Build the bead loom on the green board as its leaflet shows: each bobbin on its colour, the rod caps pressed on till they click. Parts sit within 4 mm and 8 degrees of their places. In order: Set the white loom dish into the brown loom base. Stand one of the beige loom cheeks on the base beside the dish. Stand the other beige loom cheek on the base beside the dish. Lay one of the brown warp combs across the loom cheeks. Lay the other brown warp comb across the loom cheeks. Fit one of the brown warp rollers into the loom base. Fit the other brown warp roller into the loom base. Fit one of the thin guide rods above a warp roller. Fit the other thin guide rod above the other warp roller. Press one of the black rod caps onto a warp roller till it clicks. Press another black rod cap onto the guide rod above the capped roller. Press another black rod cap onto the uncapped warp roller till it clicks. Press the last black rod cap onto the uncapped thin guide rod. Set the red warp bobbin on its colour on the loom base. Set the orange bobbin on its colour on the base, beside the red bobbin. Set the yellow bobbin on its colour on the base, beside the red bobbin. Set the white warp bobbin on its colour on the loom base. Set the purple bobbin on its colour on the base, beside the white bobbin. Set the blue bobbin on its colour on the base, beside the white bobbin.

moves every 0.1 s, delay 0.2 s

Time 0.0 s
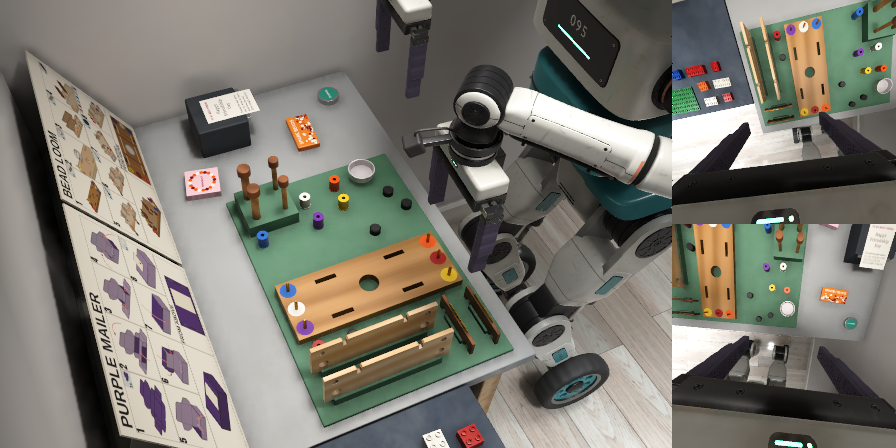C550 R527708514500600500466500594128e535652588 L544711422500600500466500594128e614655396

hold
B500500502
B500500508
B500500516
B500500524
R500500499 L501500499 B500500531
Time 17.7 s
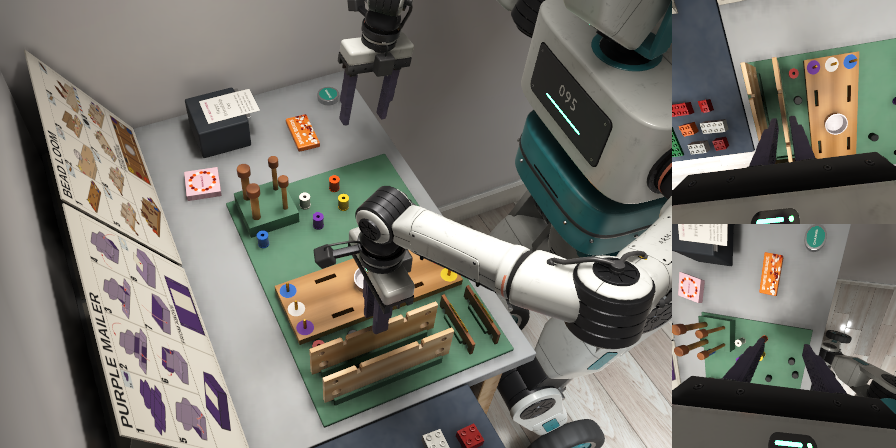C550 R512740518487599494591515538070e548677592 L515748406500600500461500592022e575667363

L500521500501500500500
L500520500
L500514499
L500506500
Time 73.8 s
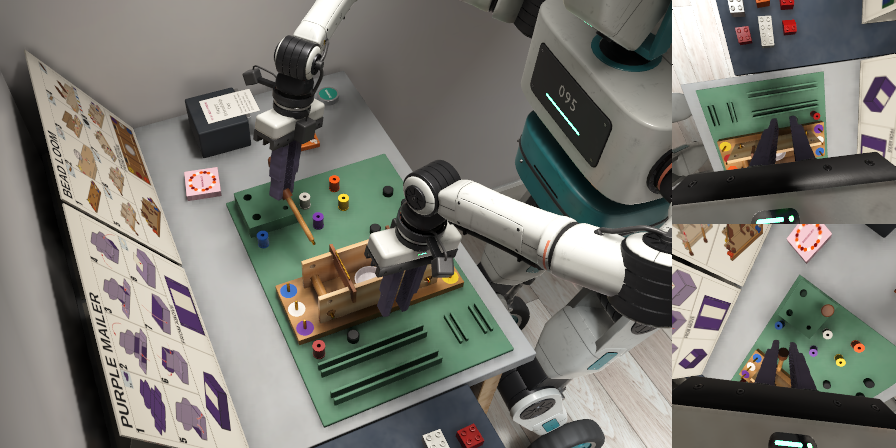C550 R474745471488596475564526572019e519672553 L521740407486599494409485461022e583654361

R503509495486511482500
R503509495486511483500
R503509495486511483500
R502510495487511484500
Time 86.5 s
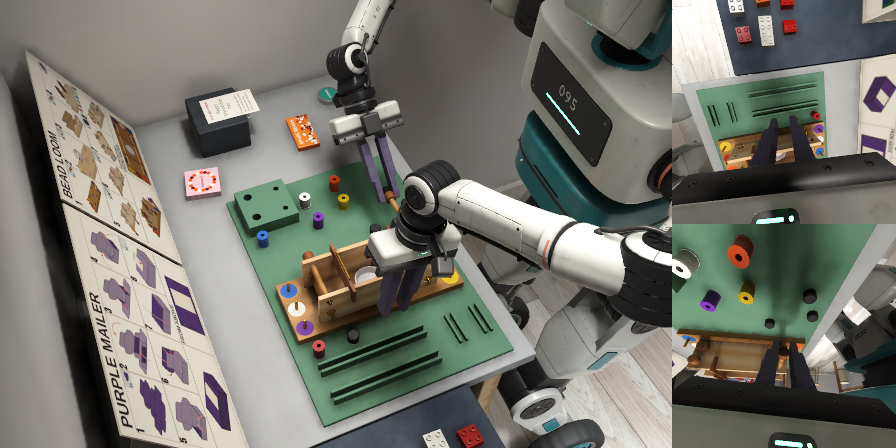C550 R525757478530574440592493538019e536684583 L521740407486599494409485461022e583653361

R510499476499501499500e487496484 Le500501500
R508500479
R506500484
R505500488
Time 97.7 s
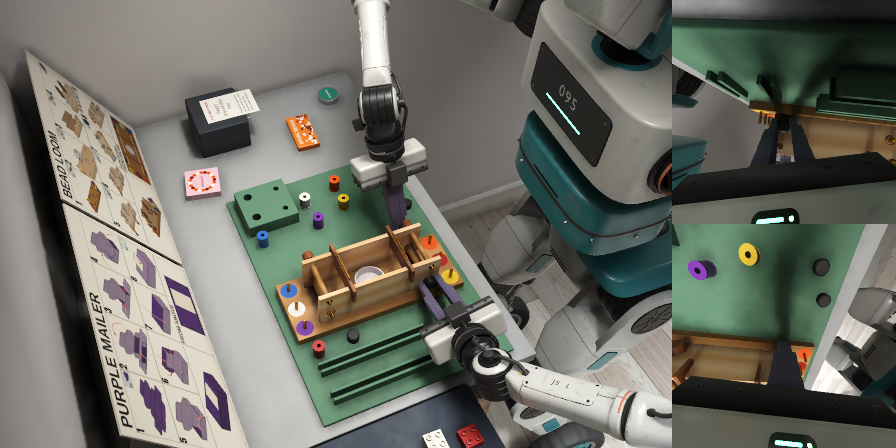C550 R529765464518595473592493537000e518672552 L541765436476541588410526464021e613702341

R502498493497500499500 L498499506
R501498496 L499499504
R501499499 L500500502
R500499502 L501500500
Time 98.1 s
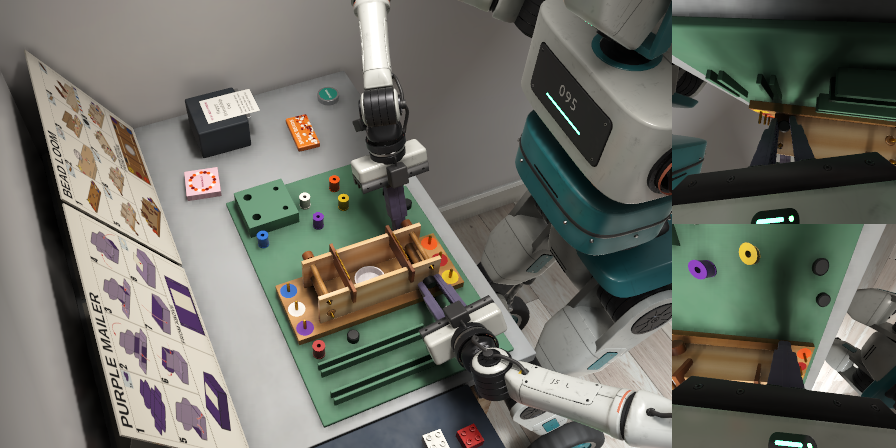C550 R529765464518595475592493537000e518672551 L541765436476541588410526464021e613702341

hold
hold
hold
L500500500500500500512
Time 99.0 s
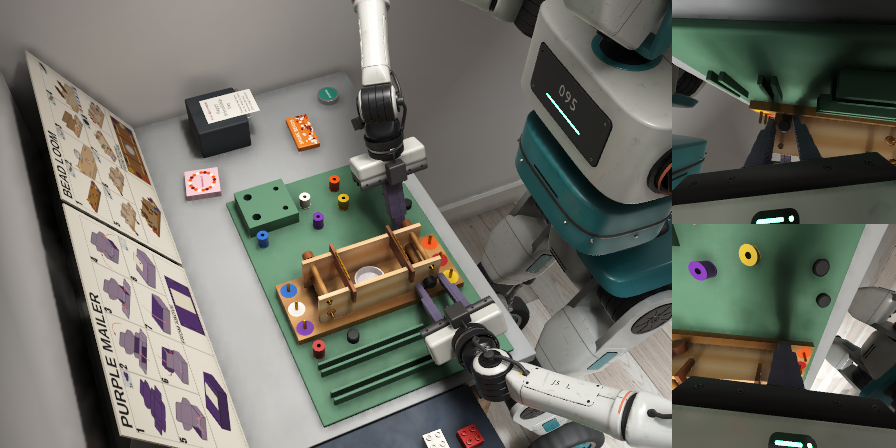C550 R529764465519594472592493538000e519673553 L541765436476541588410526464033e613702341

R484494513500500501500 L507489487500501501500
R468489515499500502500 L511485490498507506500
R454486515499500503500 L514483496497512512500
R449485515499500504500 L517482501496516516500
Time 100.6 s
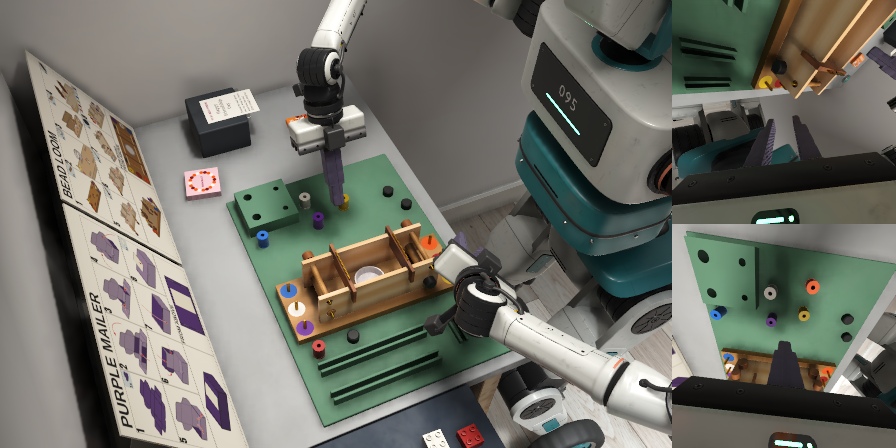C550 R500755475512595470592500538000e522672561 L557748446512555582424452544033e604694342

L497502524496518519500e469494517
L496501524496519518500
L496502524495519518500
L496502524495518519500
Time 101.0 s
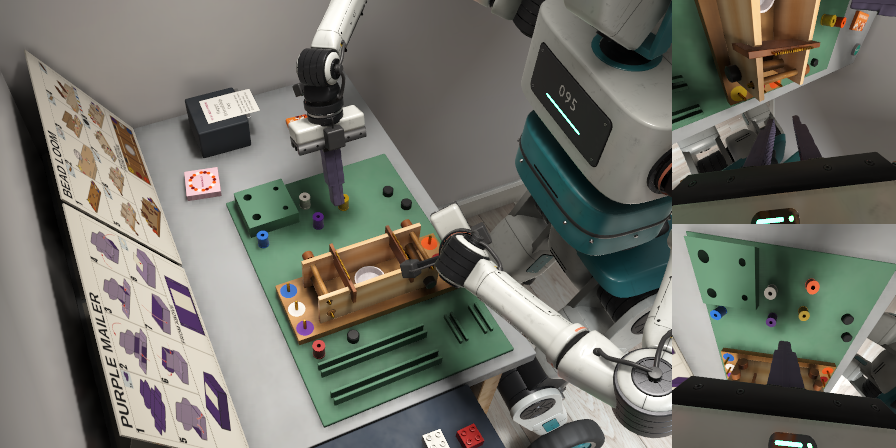C550 R500755475512595470592500538000e522672561 L555749456518565574456438565033e590693349

L495502524495518519500
L495501524495519519500
L495501524495519519500
L494501524496518519500e477485527
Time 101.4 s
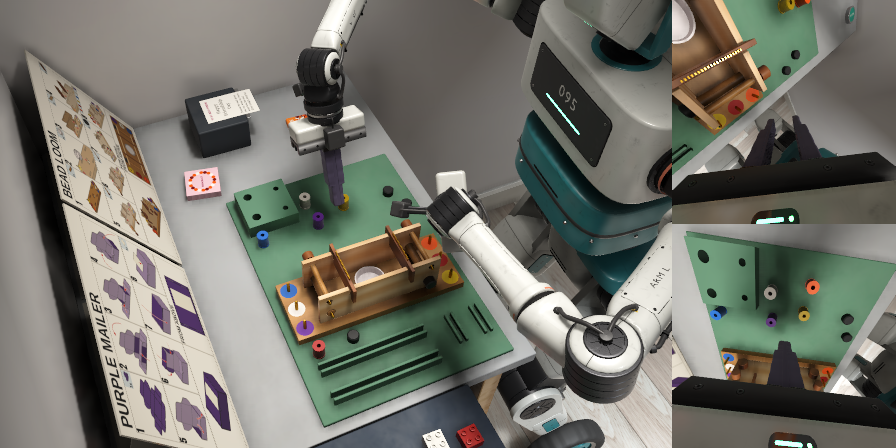C550 R500755475512595470592500538000e522672561 L554750467518576563495437577033e577690359

L494502524496518518500
L493503522495519518500
L491504520495519519500
L486507518496519519500
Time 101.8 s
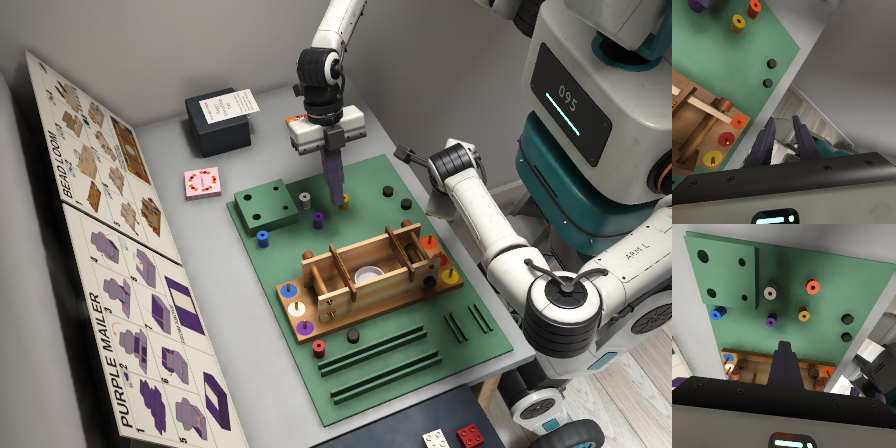C550 R500755475512595470592500538000e522672561 L551750478512584553535447577033e566684371

L483510515496519519500
L480512512496518519500
L479513510495518519500
L478513509495518518500
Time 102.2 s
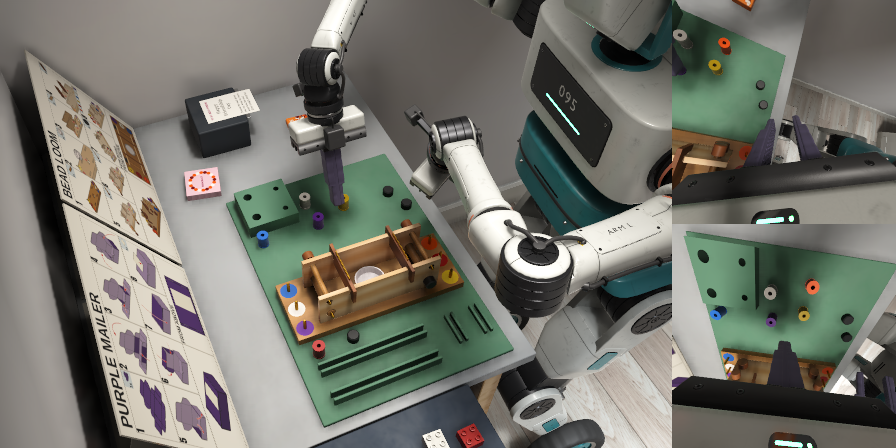C550 R500755475512595470592500538000e522672561 L545753486501590544569467564033e560681383

L480513509496517516500
L486514507498512512500
L491514504499507508500
L496509501499503504500
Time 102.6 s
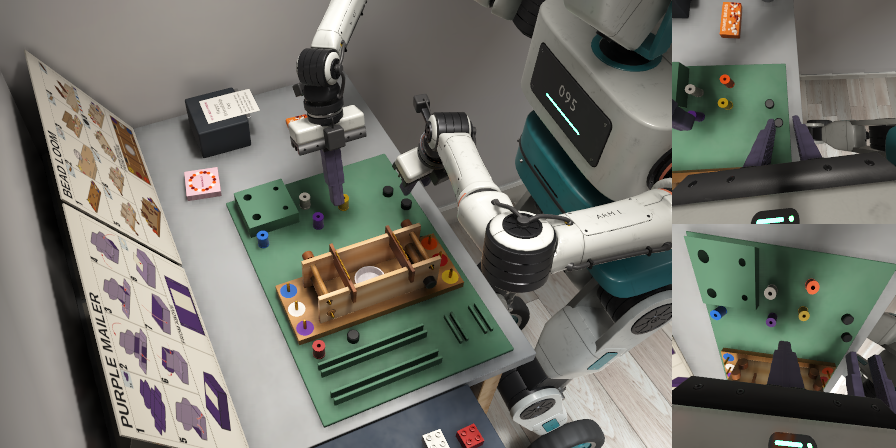C550 R500755475512595470592500538000e522672561 L536759490489591539590492543033e556681391

hold
hold
L500500500
L500501500
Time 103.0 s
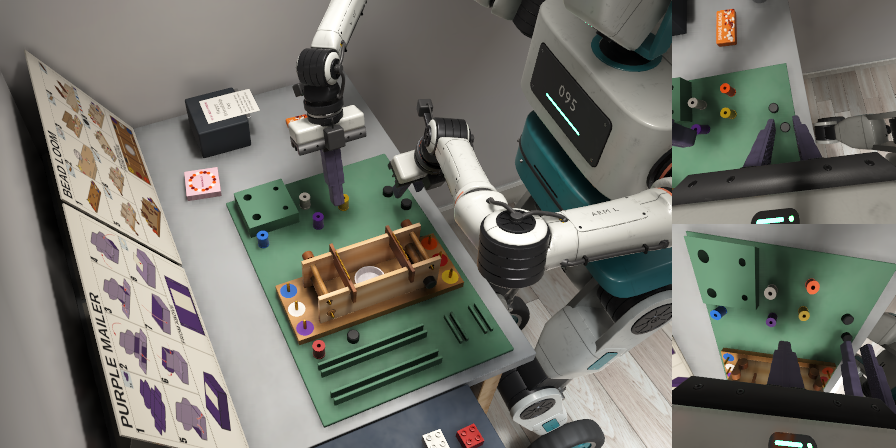C550 R500755475512595470592500538000e522672562 L534763491485591539593500537033e556682393

L500506500
L500512500501499500500
L500517501
L500519500
L500516500
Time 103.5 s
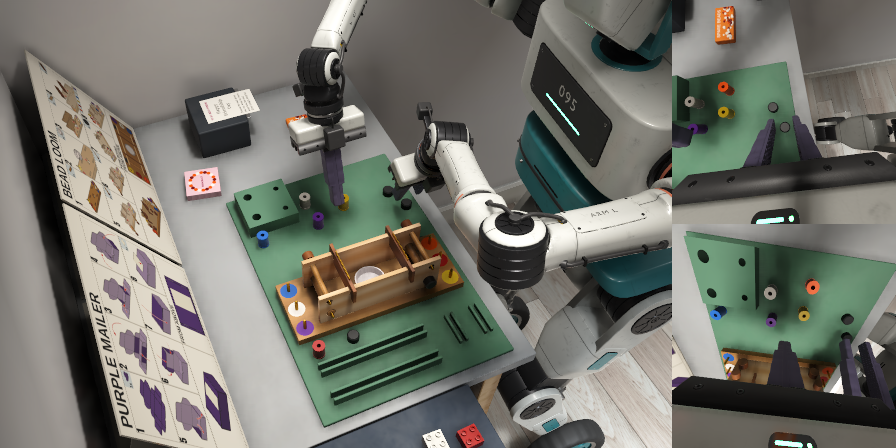C550 R500755475512595470592500538000e522672562 L534766491484591539592499538033e556684393

L500511500
hold
L500501500
hold
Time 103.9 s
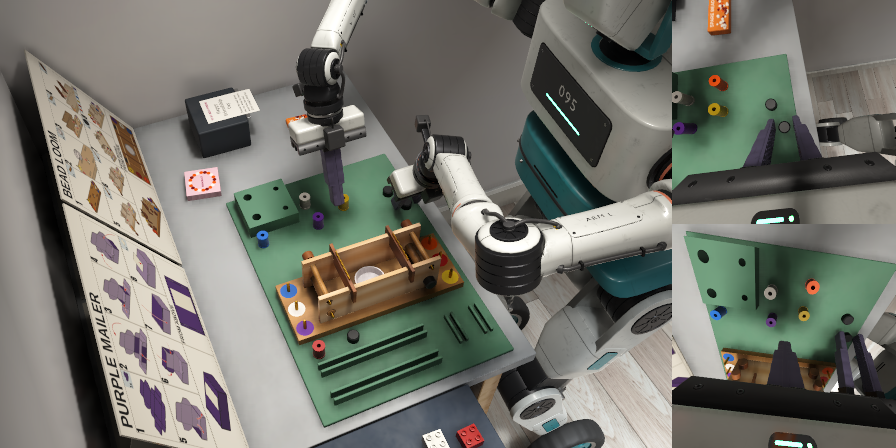C550 R500755475512595470592500538000e522672562 L534773491484590540592499538033e556688394

hold
L500501500500500500476
hold
hold
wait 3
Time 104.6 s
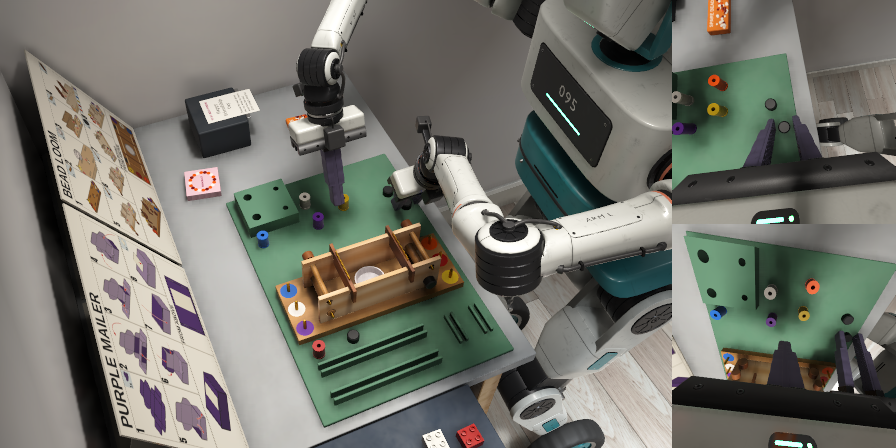C550 R500755475512595470592500538000e522672562 L534773491484590540592500538033e556688394

hold
hold
L500496500
L500488500
L501478497500497498500
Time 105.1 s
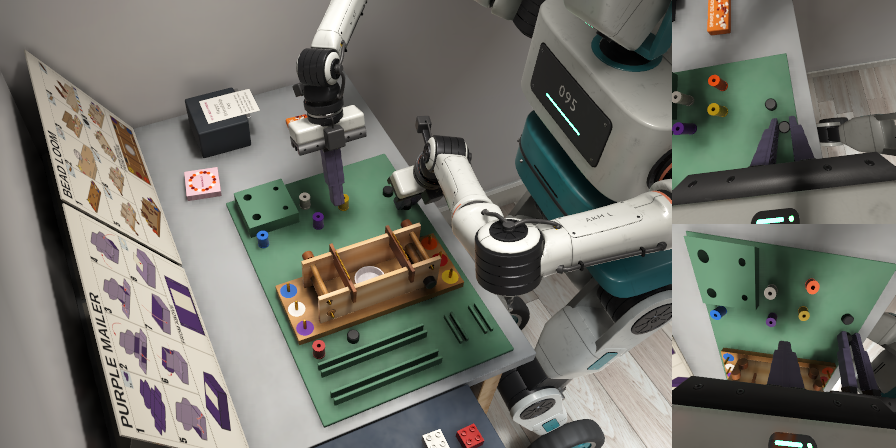C550 R500755475512595470592500538000e522672562 L534773491484590540592500538020e556688394

L503472492501493493500
L504467488503488488500
L505463485505485484500e508485479
L506464484505483482500
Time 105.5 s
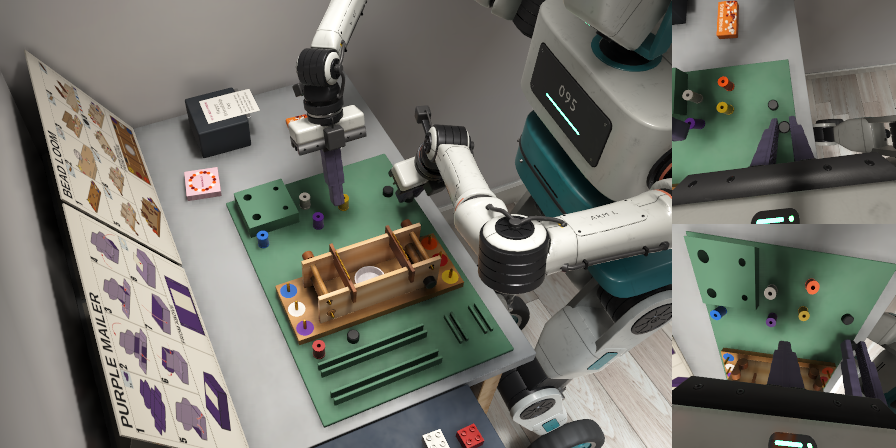C550 R500755475512595470592500538000e522672562 L534764490486591539590495543020e556684391

L506468483505482482500
L505476483504481482500
L505485483504482481500
L505492484505482481500
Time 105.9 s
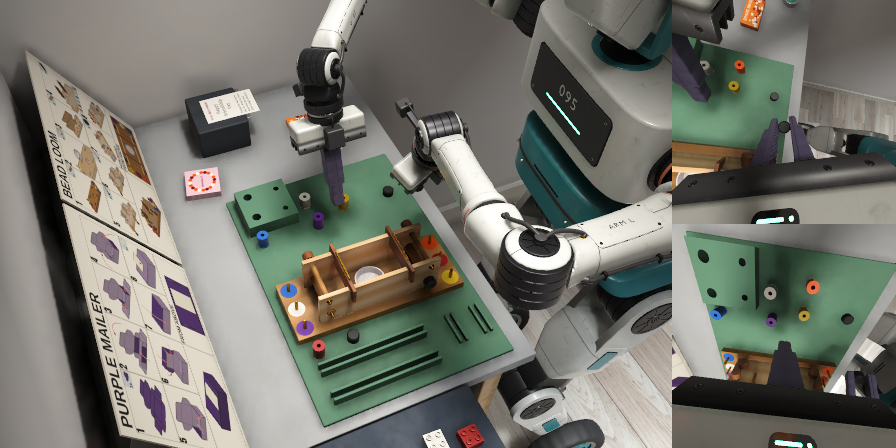C550 R500755475512595470592500538000e522672562 L537749482498590544572471563020e560678382

L505497484505482482500
L505499483505482482500
L505499483505482482500
L505499483505482482500
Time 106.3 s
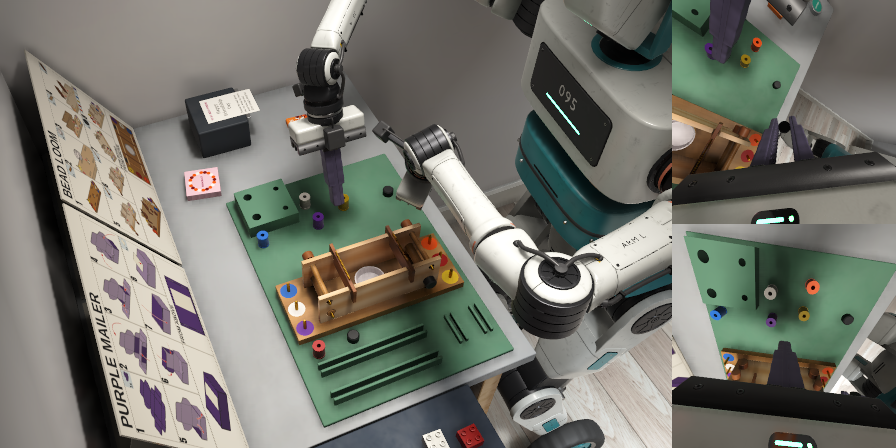C550 R500755475512595470592500538000e522672562 L539744475509585551541450576020e565681373

L505499484504482482500
L504498484504482482500
L504498484505482482500e517504482
R501495500 L504499484505482482500e518504482
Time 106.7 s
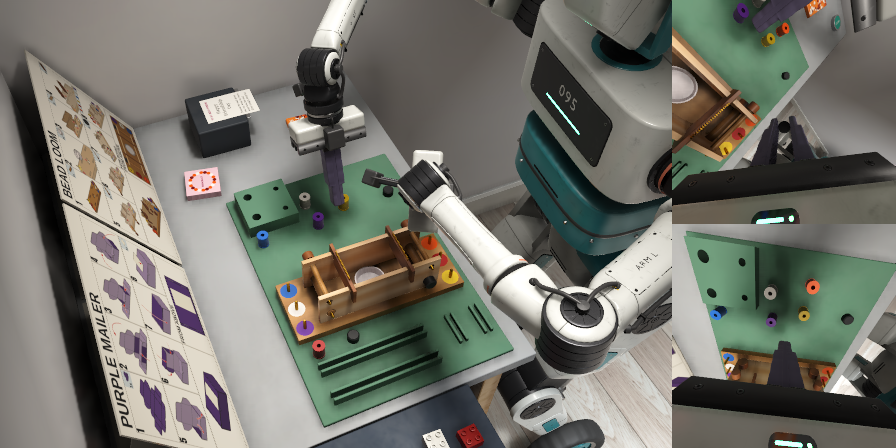C550 R500755475512595470592500538000e522672562 L541744468516578561503438578020e572686364

R503486499 L503498484505482482500e520507482
R515487496500500499500 L503498483504482482500
R535497491501500497500 L503498483504482482500
R550507487501500496500 L503499484505482482500
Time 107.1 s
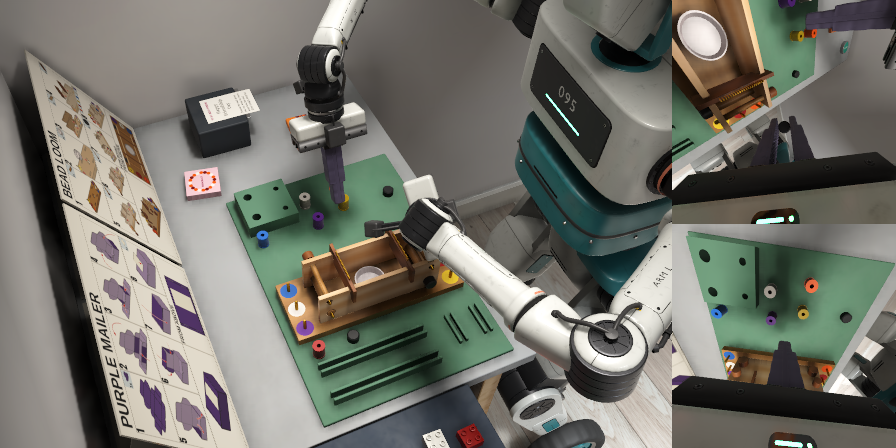C550 R500752475512595470593500538000e523671562 L543743461517568571464437569020e580689356

R556509485501500496500e497496491 L502499484505482483500
R549509486501500497500e496495488 L502498483505482483500
R535508487501500498500 L503498483505482482500
R520506490500500498500 L502499483505482482500
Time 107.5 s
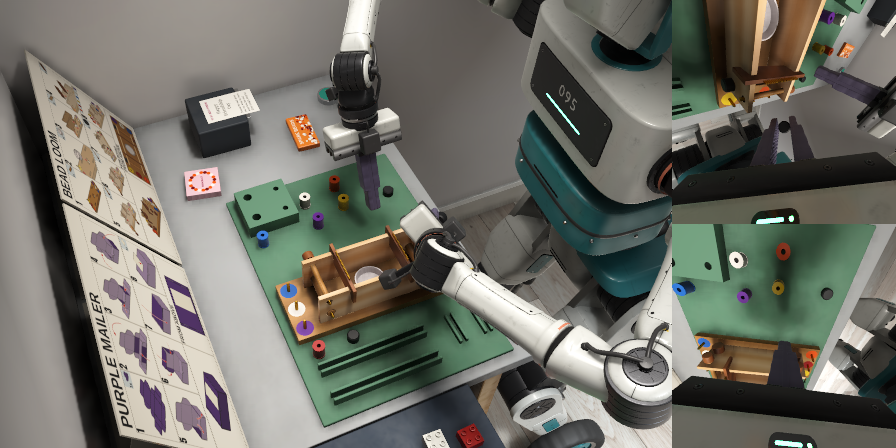C550 R520753470516594471592495538000e522669560 L544742453513558580431447550020e590691349

R508502495 L501499483504482482500
L501499483504482482500
L501500483505482482500
L501503482505482482500
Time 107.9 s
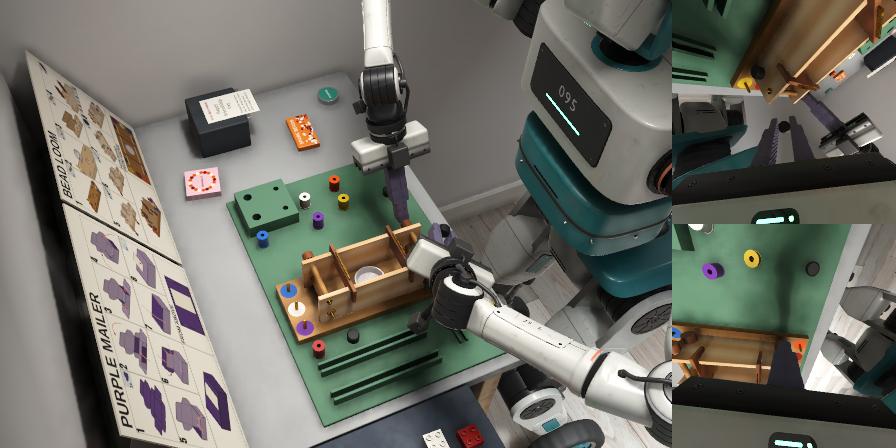C550 R530756466518594472592493538000e521668556 L545742446504550586409467524020e601693343

L501508481505482482500e524498493
L501513482505482483500
L501518482505482483500
L501522483504482482500
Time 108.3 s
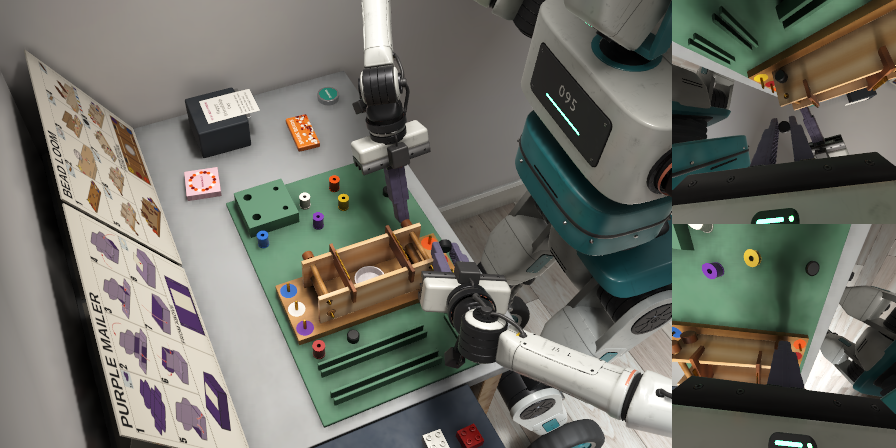C550 R530755466519594472592493538000e521668556 L545743438493544590400493495020e612693340

L499523485504483483500
L497520494503487488500
L495517507501493494500
L495511512
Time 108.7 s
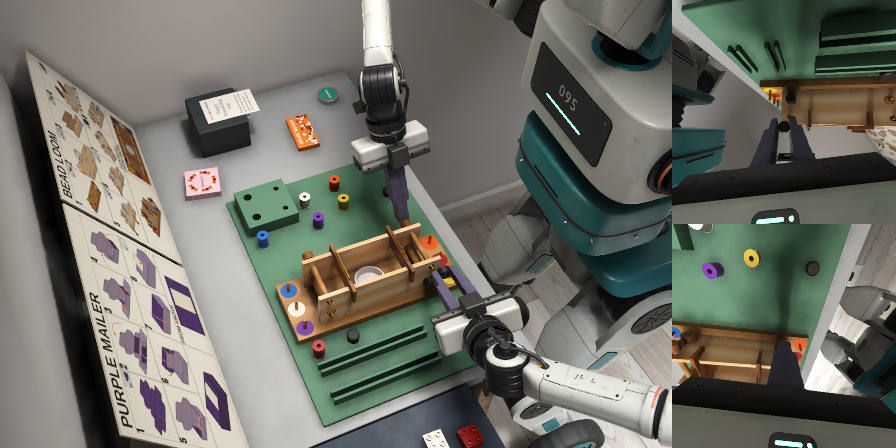C550 R530755466519594472592493538000e521668556 L545752430479541589407520469020e620694338

L497505507
L499501501
hold
hold
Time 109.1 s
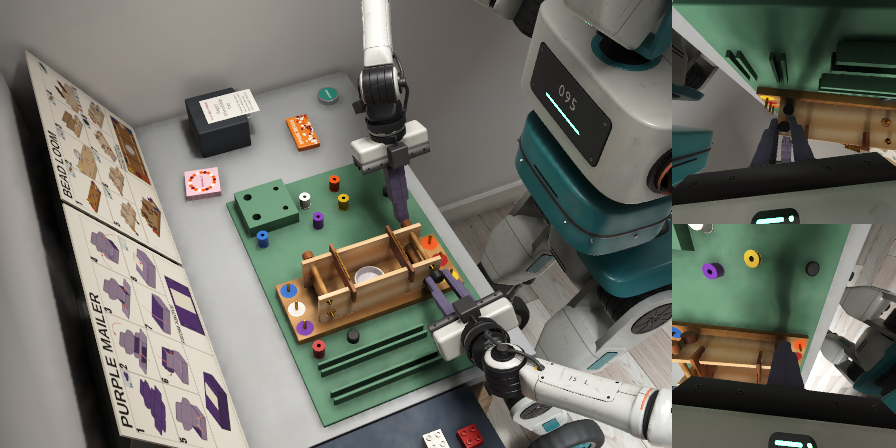C550 R530756466519594472592493538000e521668556 L543757433476542588410525464020e618697339

L499498501500500499500
R500500499501500500500 L498498503
R500500498 L498499504
R501500498 L498499505
R501500498 L498499505
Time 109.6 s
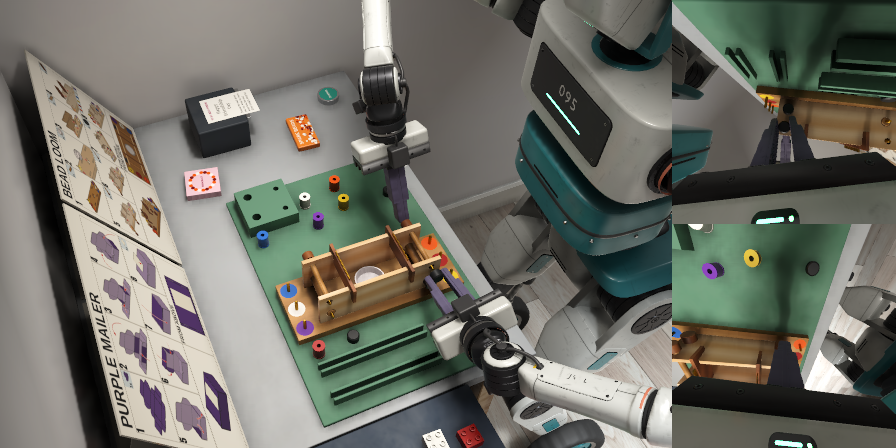C550 R530756466519594472592493538000e520668556 L543757434477542588411526464020e617696339

R501500497 L498500505
R501500496 L498500505
R502500495 L498500506
R503500493 L497500506
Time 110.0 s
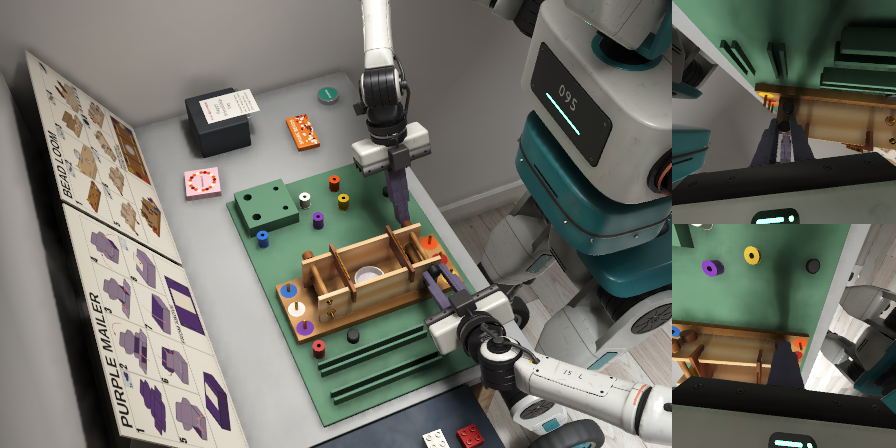C550 R530755465519594473592493538000e520668555 L542756436477542588410526464020e615697340

R504499491 L497500508
hold
hold
R503498493 L498499506
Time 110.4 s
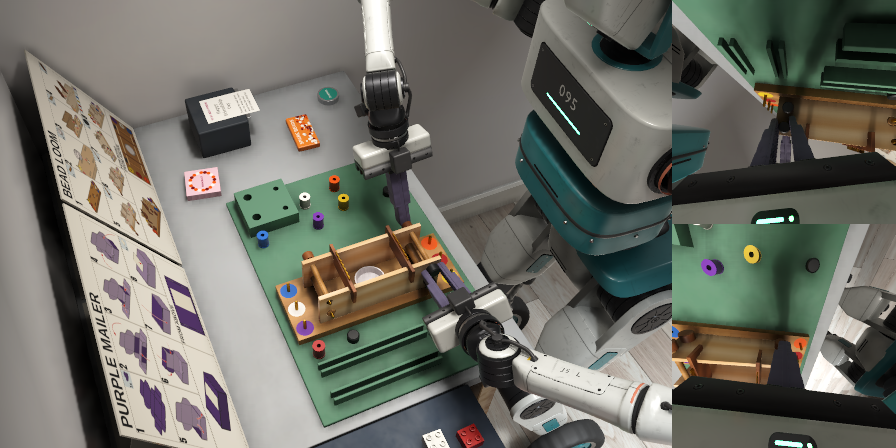C550 R530756465518595475592492537000e519668553 L542756436477542588411526464020e615697340

R502498496 L499499503
R500499499 L499500502
R499500502 L500500500
L500500500501500500500
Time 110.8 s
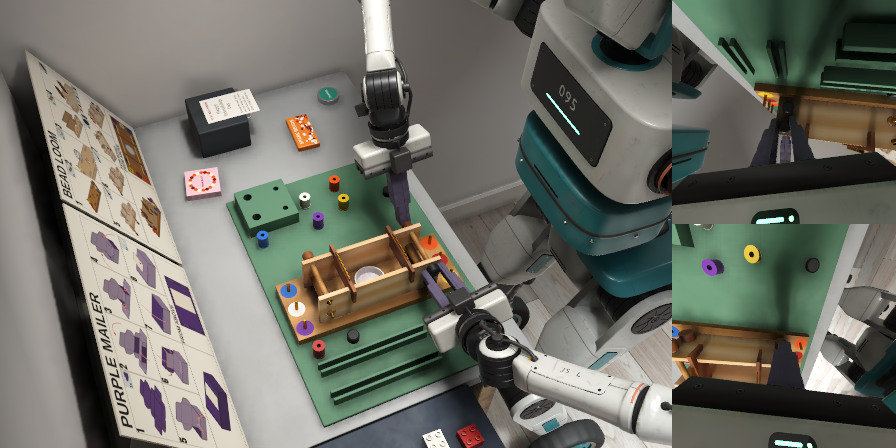C550 R530756464518595474592493537000e519667553 L542756436477542588411526464020e615697340

R500500501
hold
hold
L500500499500500500513
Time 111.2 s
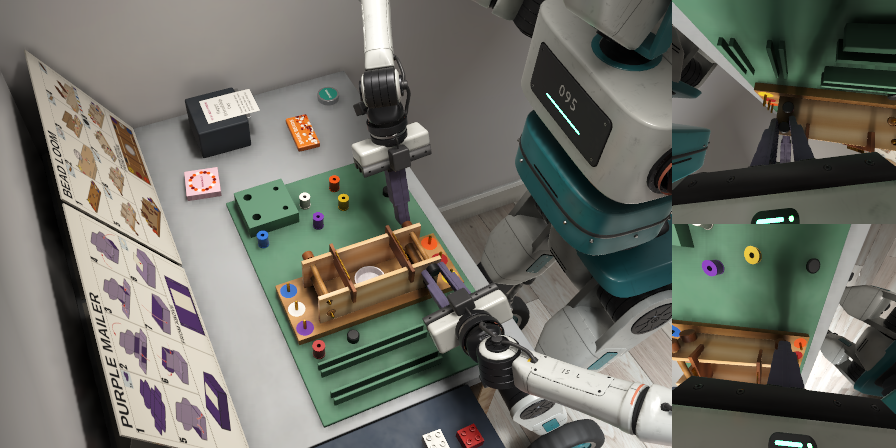C550 R530756465519594473592493538000e520668555 L542756436477541588411526464020e615697340

hold
hold
L500500500
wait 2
R496500502 L502497496
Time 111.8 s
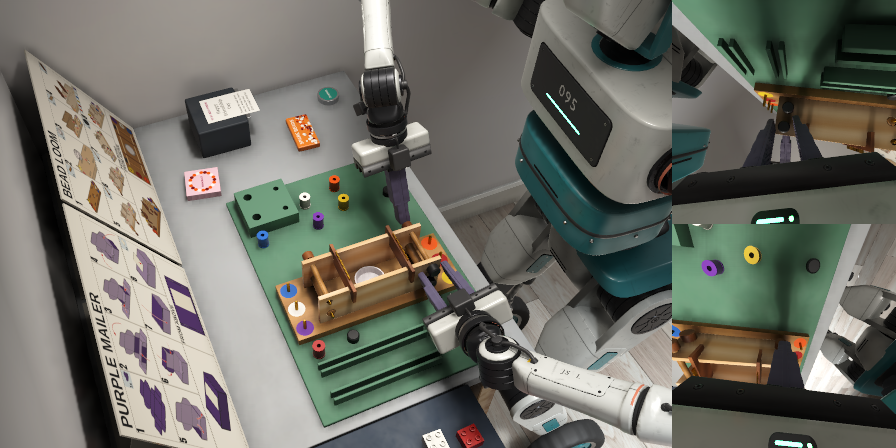C550 R530756465519594473592493538000e520668555 L542756436477541588411526464033e615697340

R489499505500500501500 L505492489
R475502500499500502500 L505488490499503503500
R459507489498500503500 L502484499497509509500e497490499
R448511480498500504500 L500482507495514513500e488491501
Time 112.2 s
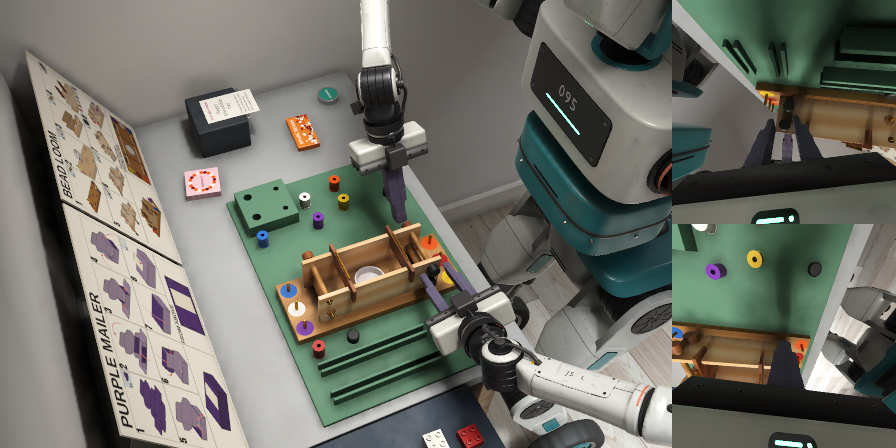C550 R528755466518594473592493538000e520669556 L543755434477541588411526464033e617696339

R443511476498500505500 L499480512494517515500e482493503
R442511476498500506500 L499480515494519517500e479494504
R443511477498500506500 L498480515494519518500e478493505
R453511478498500505500 L498482516494519517500
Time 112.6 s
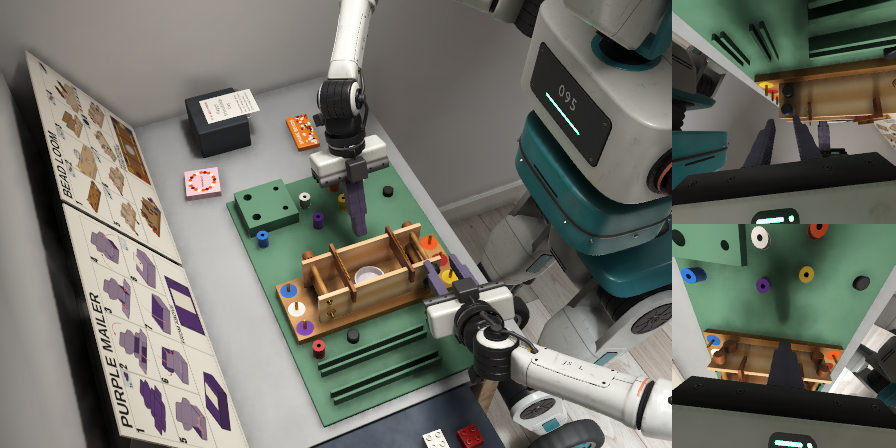C550 R507759459513594470592499538000e517673548 L544747436486544589402508480033e614693339

R469509480498500504500 L498486518494518517500
R483506486 L497491520494518517500
R493503494499501502500 L496496522494519517500
L495500524494519517500
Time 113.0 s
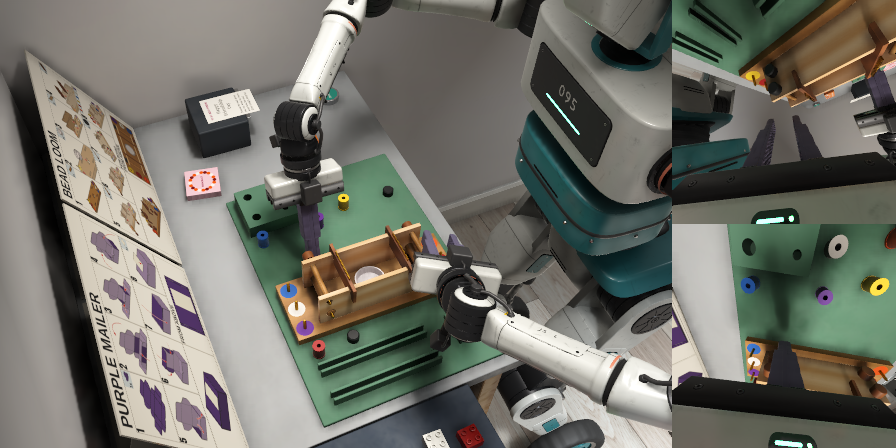C550 R487764450508594468592505539000e514679536 L543740443499550586402481510033e603690342

R500500500 L495501524494518518500
L495501524494518518500e471493518
L494501524494518517500e469490521
Re500499499 L493502524494518517500
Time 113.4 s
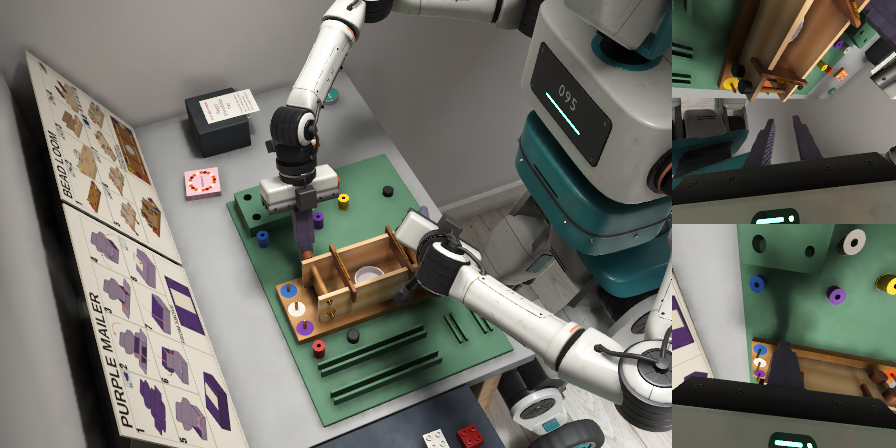C550 R485765448506594467592507538000e514680534 L541739453508559580418459539033e590688349

L494502524494518517500
L494501524494518518500
L494503524494518518500
L492502523494519518500
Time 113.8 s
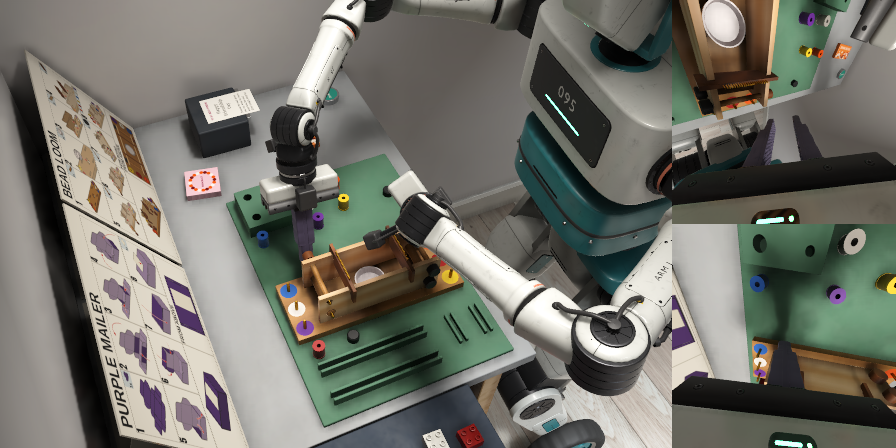C550 R485764448506594467592507538000e514679534 L538739464513569571445445563033e577684359

L492502523494519517500
L492501524494518517500
L492501524494518518500
L492502523494518518500
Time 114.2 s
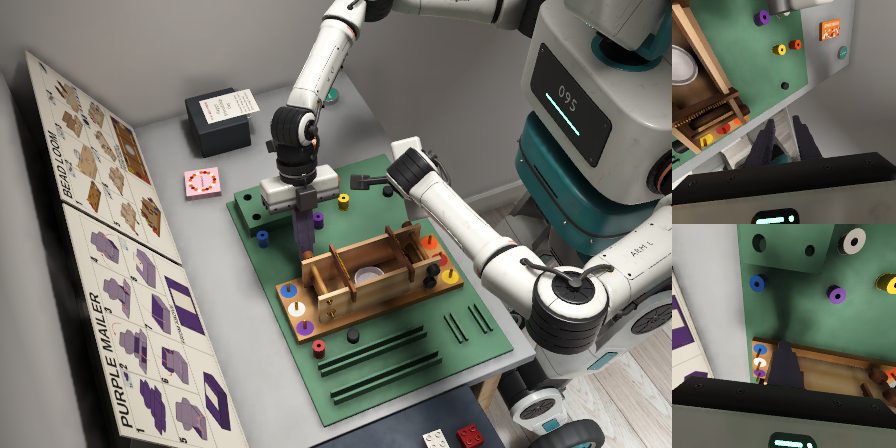C550 R486765448506594467592507538000e514679534 L535741474513579560482442579033e567681371

L492503523494518518500
L492505522494518518500
L493509519494518517500
L493514516495518517500
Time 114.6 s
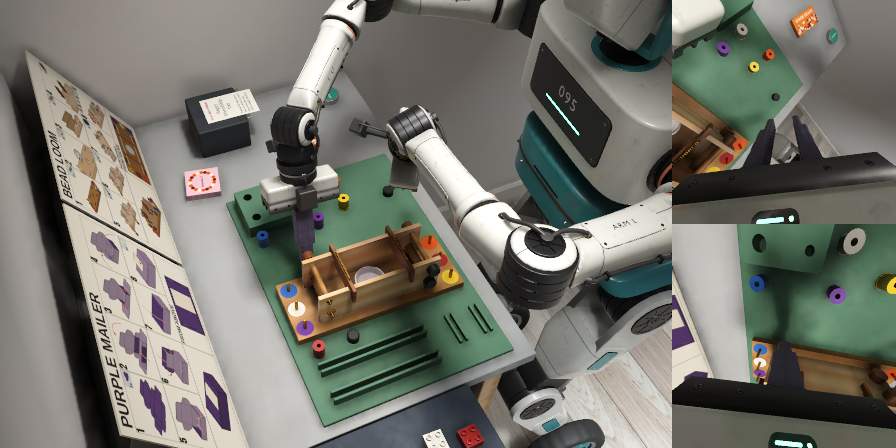C550 R486765448506594467592507538000e514679534 L531741485506586550520450584033e560676384

L493519514495518518500e494496521
L494522513494518518500
L494522513494518518500
L494522512494518517500
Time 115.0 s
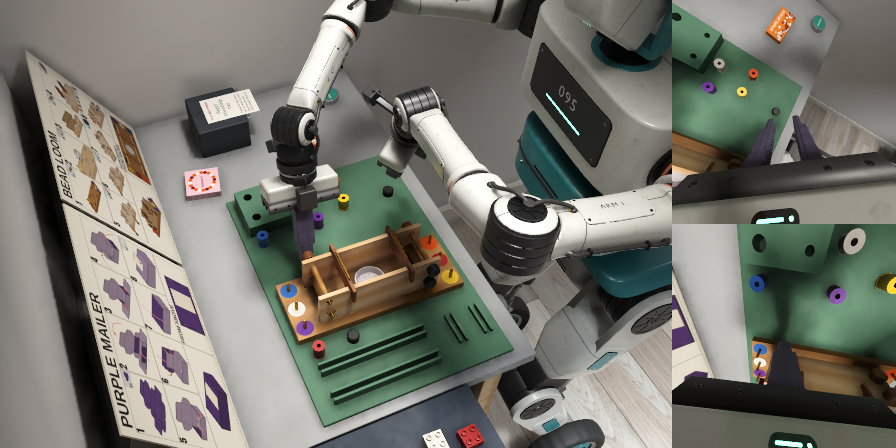C550 R486765448506594467592507538000e514679534 L528748492495591542554467577033e556675394

L494522511495517516500
L495521509496514513500
L498519506497509509500
L499514503498504505500
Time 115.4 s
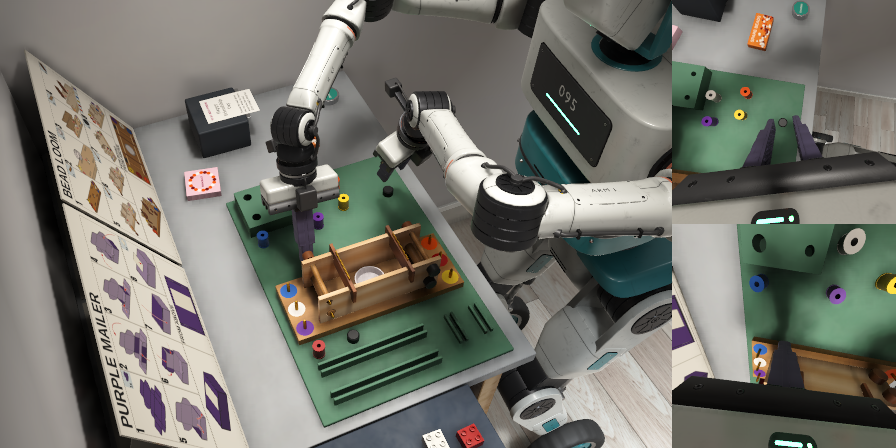C550 R486765448506594467592507538000e514679534 L525757498482591537579491560033e554675403

L499507501
L499502500500500501500
hold
hold
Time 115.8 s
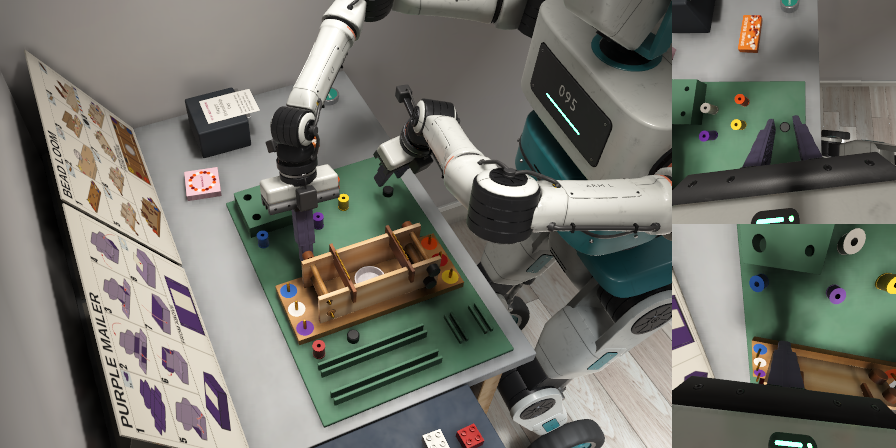C550 R486765448506594467592507538000e514679534 L525763500478591535585500553033e554677406

L500510500
L500520499501500499500
L500522500
L500518499
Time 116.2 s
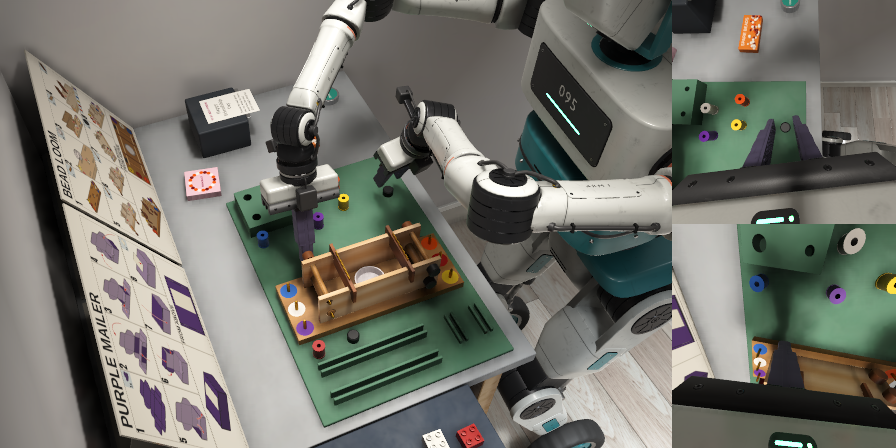C550 R486765448506594467592507538000e514679534 L525765500477591535585501553033e553678407

L500510500
hold
L500501500
hold
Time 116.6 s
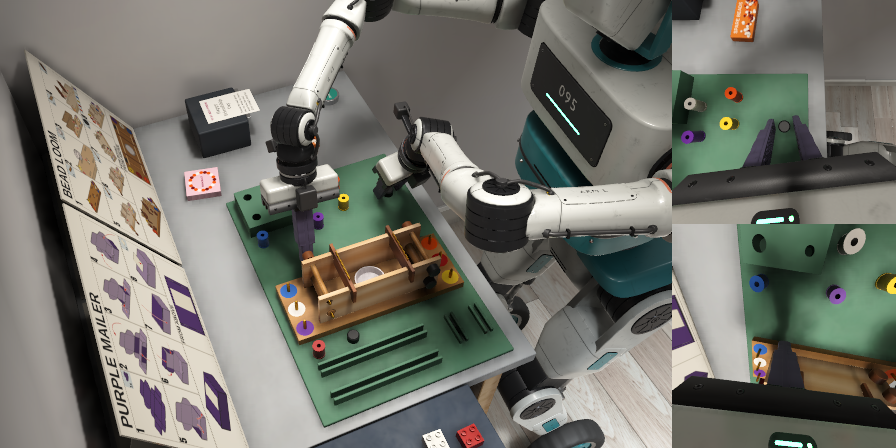C550 R486765448506594467592507538000e514679534 L525773499478591536585499553033e553682407

L501500500500500500476
hold
hold
hold
hold
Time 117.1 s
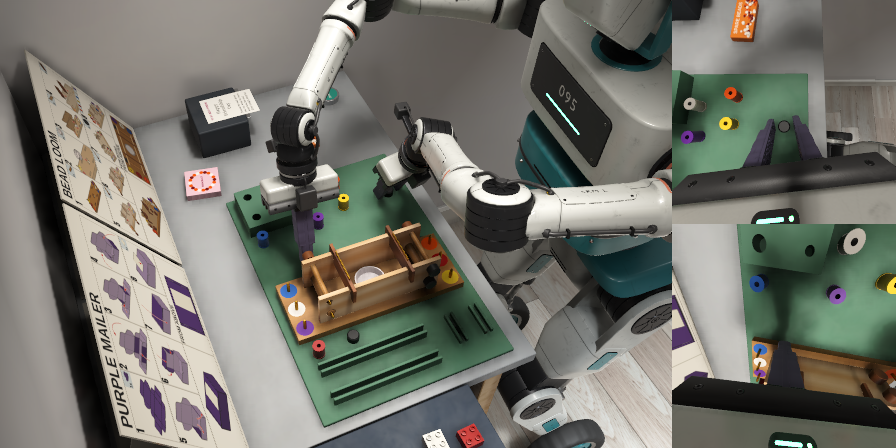C550 R486765448506594467592507538000e514679534 L525773499478590536585500553033e553682407

hold
L500499500
L500491500
L500481499500499499500
L503475494502495495500
